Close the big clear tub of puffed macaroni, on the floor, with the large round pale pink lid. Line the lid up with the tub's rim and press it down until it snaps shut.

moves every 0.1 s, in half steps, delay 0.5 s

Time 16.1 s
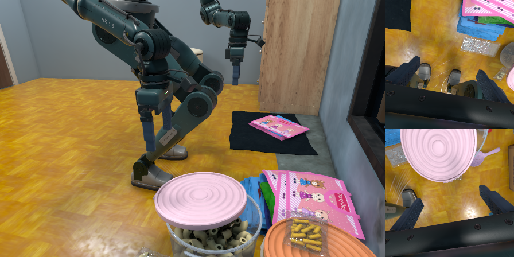C522 R478563390500600499479499402110e425474429 L542555498500600500480500402110e521492569

hold
R510506500500508500500 L504496508
R523514501500522500500 L508490522
R534518502500532500500 L510486532
R537520502500536500500 L512484536
R537520502500536500500 L515484535
R537522502502536501500 L513484534
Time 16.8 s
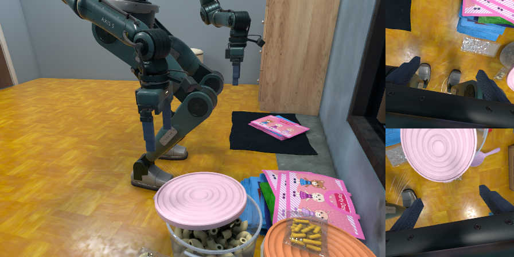C522 R479563390500600499477499403110e425474429 L543554498500600500480500402110e521492570

R537522502502536501500 L513484534
R537520502500536500500 L514484537
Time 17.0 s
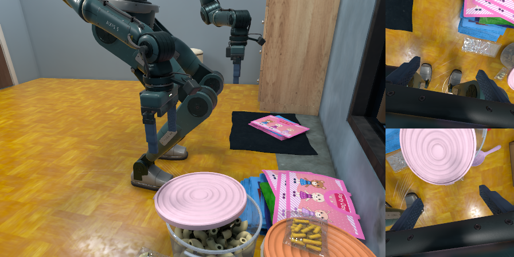C522 R482565390500600499466499406110e429478431 L544553502500600500480500402110e521492573

R536520501500536500500 L514484537
R538520500500536500500 L513484534
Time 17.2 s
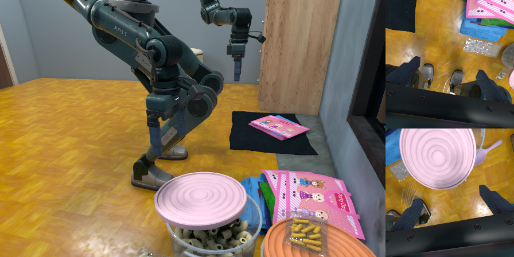C522 R486567390500600499454499411110e433481432 L545551505500600500480500402110e522492577

R536520501500534500500 L513484531
R533518501500530500500 L512486530
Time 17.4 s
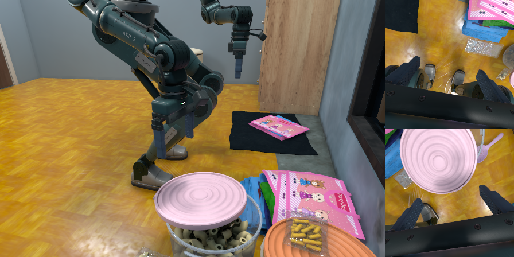C522 R490570390499600500442500418110e438484433 L547549509500600500480500402110e522491580

R523512501500520500500 L508492522
hold
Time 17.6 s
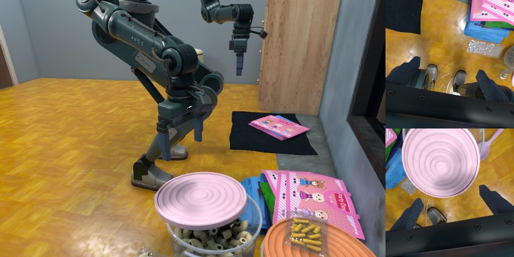C522 R494572390499600500432500427110e442487434 L548548513500600500480500402110e523490584

hold
R500500500
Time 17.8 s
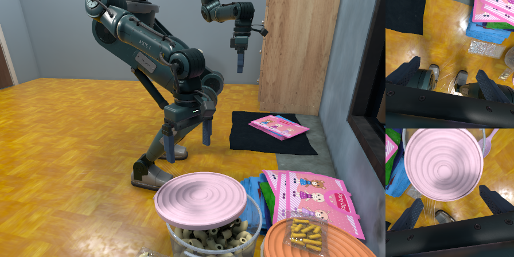C522 R498574390499600500423500436110e447489435 L550546516500600500480500402110e523489587

R500506500 L500506500
R500520500e500518503 L500518500e504516501
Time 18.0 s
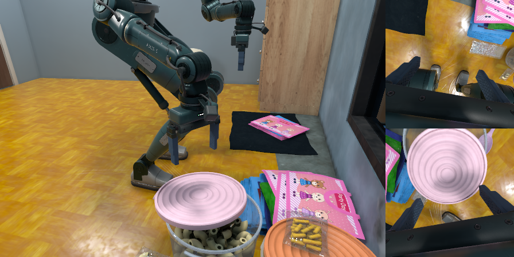C522 R500576390499600500418500443110e450491436 L551545519500600500480500402110e523489589

R500534500e500536503 L500534500e504534501
R500540500e497546503 L500540500e504544501
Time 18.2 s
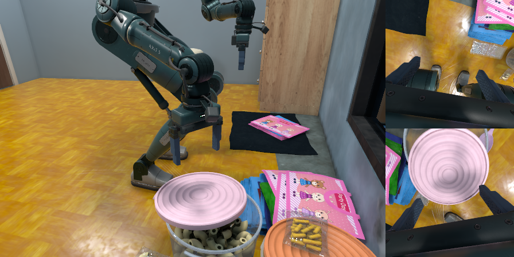C522 R500576390499600500418500443110e450491436 L551545519500600500480500402110e523489589

R500534500e497538500 L500532500e502538501
R500520500e497522500 L500518500e500522500
L500506500
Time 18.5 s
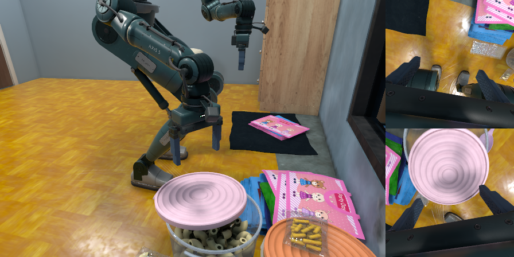C522 R500577390500600500418500443110e451492436 L551546519500600500480500402110e523490589

hold
hold
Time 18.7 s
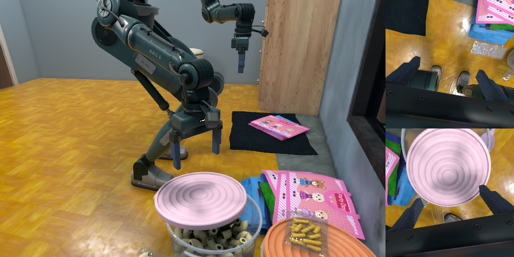C522 R501581390500600500418500443110e451497436 L551550519500600500480500402110e524494589

hold
R500518500492502494500
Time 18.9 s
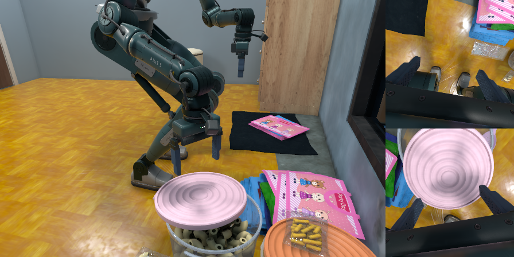C522 R500585390499600500418500443110e450500436 L551553519500600500480500402110e524497589

R500536500486502489500
R497550503481500485500
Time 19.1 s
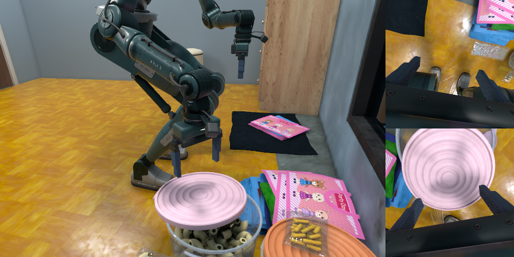C522 R500585390499600500418500443110e450500436 L551553519500600500480500402110e524497589

R498554499477500484500
R499556502479500485500
R500550500483500489500
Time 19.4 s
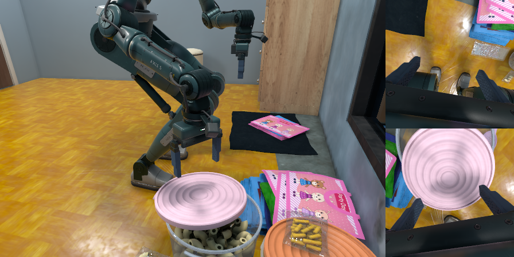C522 R501585390500600500418500443110e450500437 L551553519500600500480500402110e524497589

R500540500
R500530500
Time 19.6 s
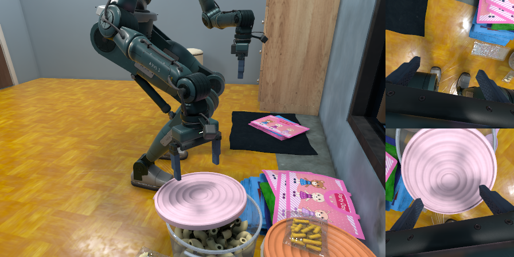C522 R501589390505600494417500444110e450500440 L551553519500600500480500402110e524497589

R500522500
R501518498
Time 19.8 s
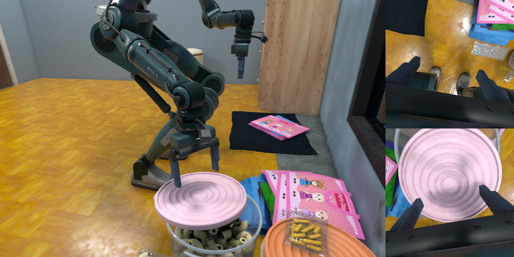C522 R500595390510598485417500444110e450501443 L551553519500600500480500402110e524497589

R508510491
R515508481
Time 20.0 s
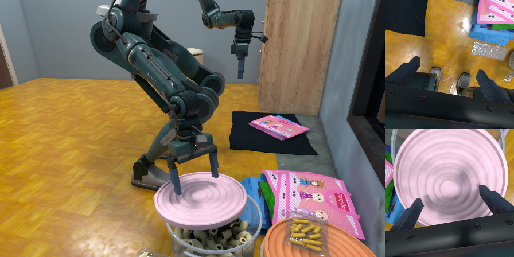C522 R500601390514597480417500444110e452502443 L551553519500600500480500402110e524497589

R527506468501500496500
R534506458
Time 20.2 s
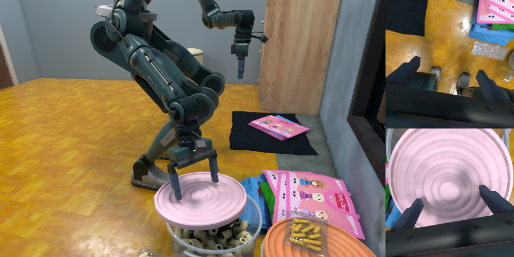C522 R500603390514597480417500444110e454502443 L551553519500600500480500402110e524497589

R534506458
R532508461
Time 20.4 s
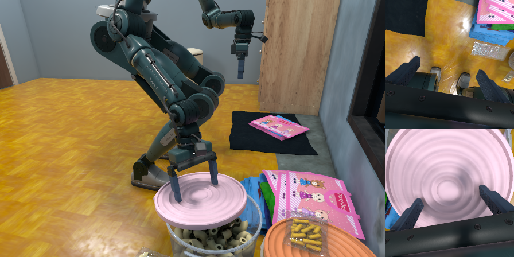C522 R500604390513597479417499444110e455502442 L551553519500600500480500402110e524497589

R524510473
R517514486
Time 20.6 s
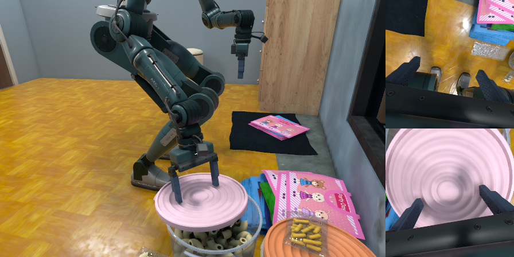C522 R502604387512597479417498444110e458502440 L551554519500600500480500402110e524497589

R514516496
R508508494
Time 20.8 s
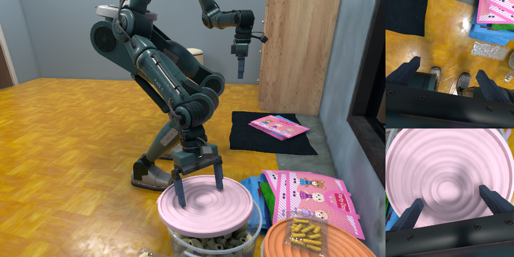C522 R505604382512597479417498445110e462502436 L551554519500600500480500402110e524497589

R508510494
hold
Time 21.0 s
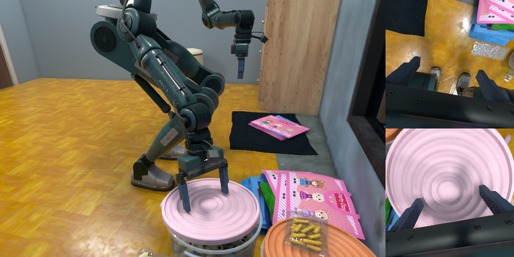C522 R507604378512597478416498445110e466501433 L551554519500600500480500402110e524497589

hold
hold
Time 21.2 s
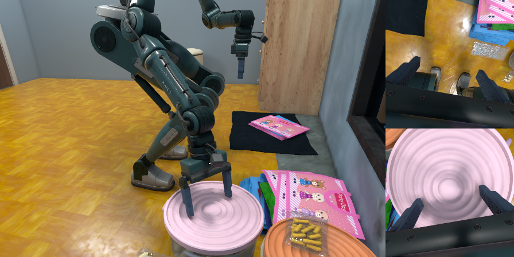C522 R508605377513597480417499445110e467501432 L551554519500600500480500402110e524497589

hold
hold
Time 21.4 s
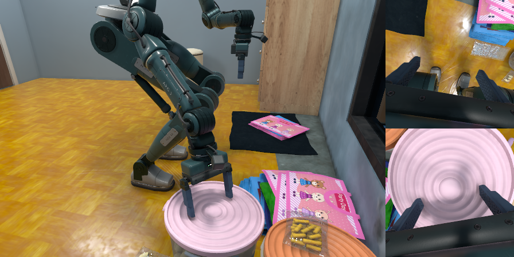C522 R509605377513597480417499445110e468501431 L551553519500600500480500402110e524497589

R503516500
R500520500
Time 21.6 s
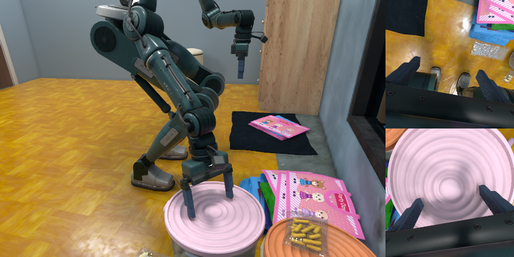C522 R509605377513597480417499445110e468501431 L551553519500600500480500402110e524497589

R500524500
R501526498
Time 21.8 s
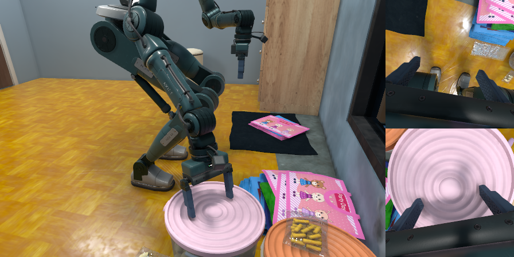C522 R509605377513597480417499445110e468501431 L551554519500600500480500402110e524497589

R501528498
hold
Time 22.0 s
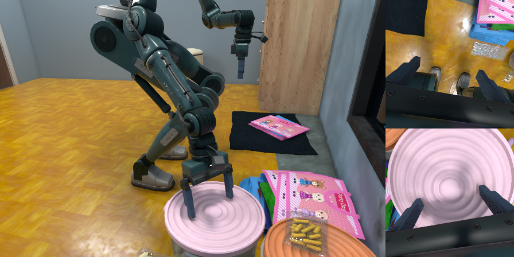C522 R509605377513597480417499445110e468501431 L551553519500600500480500402110e524497589

hold
R500508500
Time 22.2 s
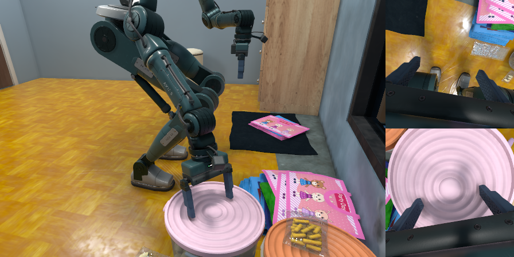C522 R509605377513597480417499445110e469501431 L551553519500600500480500402110e524497589

R500486500
R498450499
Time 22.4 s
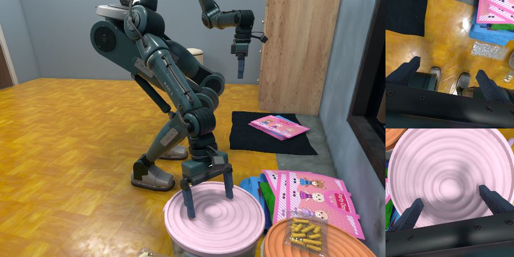C522 R509605377512597480417499445110e469501431 L551554519500600500480500402110e524497589

R501418498
R497412500
R497418500
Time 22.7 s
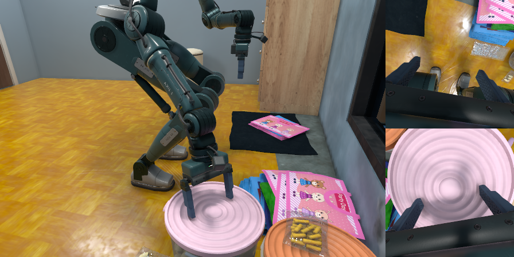C522 R509605377512597480417499445110e468501431 L551554519500600500480500402110e524497589

R497436500
R500456500
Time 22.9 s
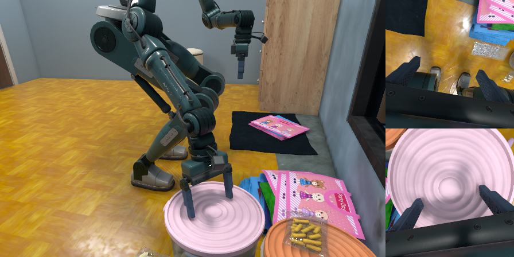C522 R509603377513597480417500444110e463501433 L551554519500600500480500402110e524498589

R500478500
hold
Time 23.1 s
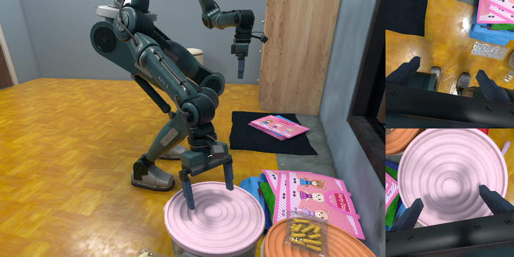C522 R509594377514597480417500444110e457501434 L551553519500600500480500402110e524497589

hold
hold
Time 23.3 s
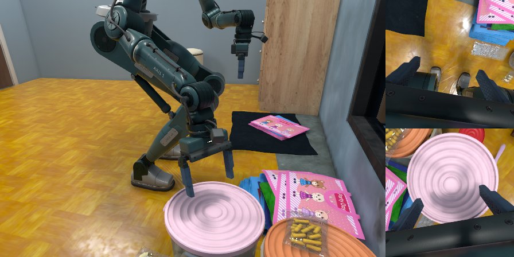C522 R509585377514597480417500444110e452500435 L551553519500600500480500402110e524497589

hold
hold
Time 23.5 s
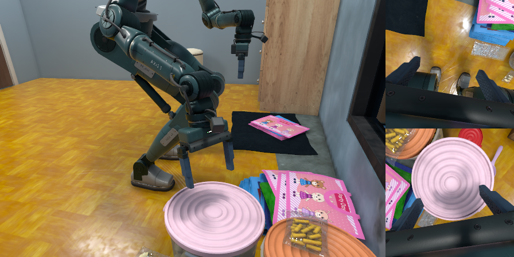C522 R509582377514597480417500444110e451499435 L551553519500600500480500402110e524497589

hold
hold
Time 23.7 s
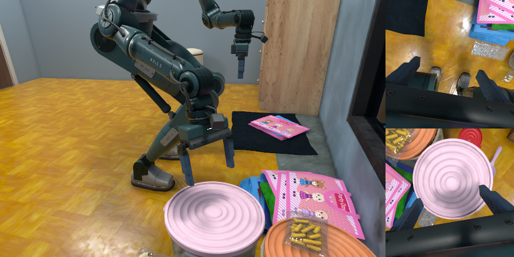C522 R509581377514597480417500444110e451499435 L551553519500600500480500402110e524497589

hold
hold
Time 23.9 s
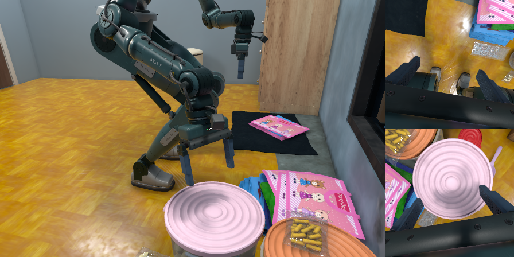C522 R509581377514597480417500444110e451499435 L551553519500600500480500402110e524497589

hold
hold
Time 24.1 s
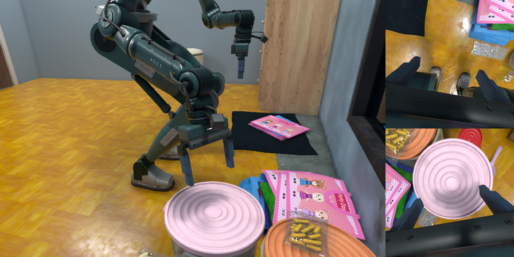C522 R509581377514597480417500444110e451499435 L551553519500600500480500402110e524497589

hold
hold
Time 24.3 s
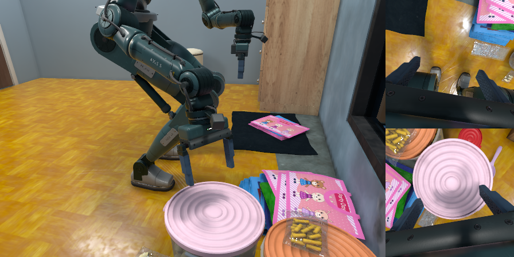C522 R509581377514597480417500444110e451499435 L551553519500600500480500402110e524497589

done
